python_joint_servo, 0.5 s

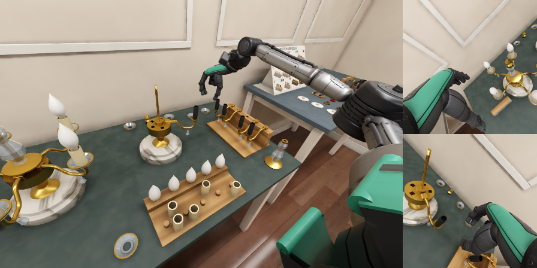R joints 103 72 -86 79 96 -59 -8, 605 -431 243, 4 2 -100, 97 25 5, 40, tips 15 19 125, 24 74 125, 7 74 125, -10 40 66, -22 38 59. L joints 104 54 -44 85 77 -104 12, 535 328 465, -1 0 -100, -98 21 1, 96, tips 15 12 123, 21 -106 124, 4 -106 125, -13 -107 122, -28 -104 102. Torso joints 217. Base. Head -34 32. Camera 143 -50 518, 61 -48 -63, -56 -83 9
right.servo_j([1.803, 1.254, -1.498, 1.382, 1.672, -1.030, -0.144])
right.gripper.move(0.040)
right.move_thumb(0.015, 0.019, 0.125)
right.move_index(0.024, 0.074, 0.125)
right.move_middle(0.007, 0.074, 0.125)
right.move_ring(-0.010, 0.040, 0.066)
right.move_little(-0.022, 0.038, 0.059)
left.servo_j([1.816, 0.951, -0.776, 1.476, 1.344, -1.818, 0.218])
left.gripper.move(0.096)
left.move_thumb(0.015, 0.012, 0.123)
left.move_index(0.021, -0.106, 0.124)
left.move_middle(0.004, -0.106, 0.125)
left.move_ring(-0.013, -0.107, 0.122)
left.move_little(-0.028, -0.104, 0.102)
torso.move(0.217)
base.move(0.000, 0.000, 0.000)
head.move(-0.599, 0.550)

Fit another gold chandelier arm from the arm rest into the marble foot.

right.servo_j([1.855, 1.237, -1.604, 1.465, 1.165, -1.140, 0.769])
right.move_middle(0.007, 0.073, 0.125)
right.move_little(-0.021, 0.039, 0.060)
left.servo_j([1.818, 0.950, -0.776, 1.475, 1.343, -1.819, 0.217])
